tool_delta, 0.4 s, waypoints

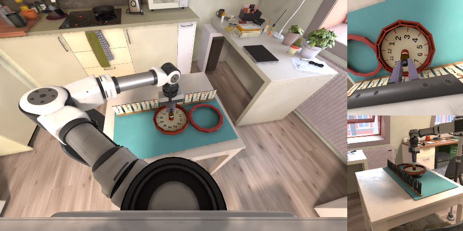R -14 527 419, 0 100 1, -98 0 -22, 15. Base. Head 0 54. Camera 1423, 0 81 59, 100 0 0

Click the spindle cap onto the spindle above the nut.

R500500511500500500485 B500500500
